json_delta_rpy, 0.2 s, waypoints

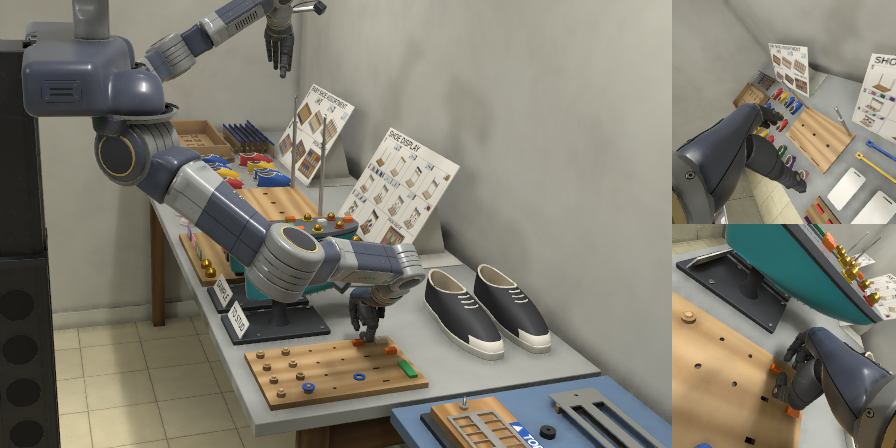R 511 -144 20, 0 7 -100, -1 100 7, 9, tips 18 30 106, 18 64 108, 6 43 74, -10 40 66, -22 39 59. L 539 559 429, -1 0 -100, -34 -94 0, 96, tips 15 12 123, 21 -106 124, 4 -106 125, -13 -107 122, -28 -104 102. Base. Camera -42 -1451 753, 33 88 -33, 94 -33 6

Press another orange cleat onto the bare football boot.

{"right": {"position": {"x": 0.3, "y": 0.2, "z": 0.9}, "rotation": {"roll": 0.0, "pitch": -0.1, "yaw": 0.0}, "thumb": {"thumb_x": 0.0, "thumb_y": -0.6, "thumb_z": 0.3}, "index": {"index_x": -0.3, "index_y": -0.3, "index_z": -0.1}, "middle": {"middle_x": 0.4, "middle_y": 0.4, "middle_z": -0.2}, "ring": {"ring_x": 0.0, "ring_y": 0.1, "ring_z": -0.4}, "little": {"little_x": 0.2, "little_y": 0.0, "little_z": 0.1}}, "left": {"position": {"x": 0.3, "y": -0.1, "z": -0.1}, "rotation": {"roll": -0.1, "pitch": 0.0, "yaw": -0.1}}}
